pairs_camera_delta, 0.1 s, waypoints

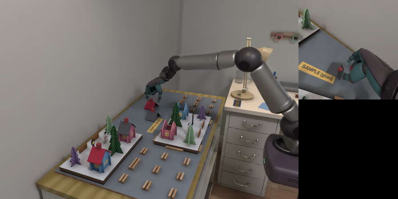R 23 -1 1292, 1 92 40, -90 -16 39, 25, tips 15 19 124, 15 75 125, 6 44 74, -10 40 66, -21 39 59. Base. Camera 631, 0 -92 -39

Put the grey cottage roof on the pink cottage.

position x=-2 y=+29 z=+15 rotation rx=-0.1 ry=+0.5 rz=+0.4 grip=+1 thumb thumb_x=+0 thumb_y=-1 thumb_z=+0 index index_x=+0 index_y=+0 index_z=+0 middle middle_x=+0 middle_y=+0 middle_z=+0 ring ring_x=+0 ring_y=+0 ring_z=+0 little little_x=+0 little_y=+0 little_z=-1 | base forward=+0 left=+0 turn_left=+0.0
